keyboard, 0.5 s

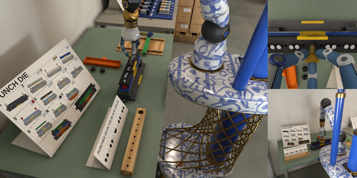R -14 545 877, 0 100 0, -67 0 -74, 16, tips 0 -16 146, 14 7 146, -14 8 147. Base. Camera 1530, 0 66 75, 100 0 0

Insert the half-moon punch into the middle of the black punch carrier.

> a1 f7 s1 q1 x15
